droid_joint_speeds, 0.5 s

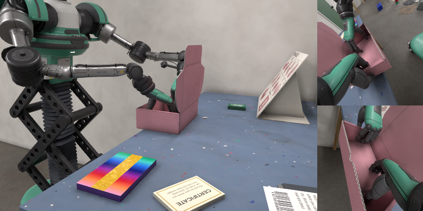R joints 51 35 -57 86 56 -52 -5, 560 -88 797, 2 0 -100, 72 70 1, 70, tips 14 3 124, 21 88 126, 4 89 125, -12 89 122, -27 92 108. L joints 60 22 -53 62 81 -74 -64, 563 83 812, 1 6 -100, -4 100 6, 4, tips 16 -36 121, 21 -53 127, 5 -55 123, -12 -58 120, -27 -59 108. Torso joints 259. Base. Camera 890 -915 1089, -37 89 -25, 92 38 1

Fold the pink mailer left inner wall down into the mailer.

[0.00, 0.00, 0.00, -0.01, 0.00, 0.00, 0.00, 0.29, 0.000, 0.000, 0.000, 0.000, 0.000, 0.000, 0.000, 0.000, 0.000, 0.000, 0.000, 0.000, 0.000, 0.000, 0.000, 0.17, -0.19, -0.26, -0.13, -0.35, -0.14, 0.28, 1.00, 0.000, -0.002, -0.004, 0.000, 0.000, 0.000, 0.000, 0.000, 0.000, 0.000, 0.000, 0.000, 0.000, 0.000, 0.000, 0.000, 0.000, 0.000, 0.000]
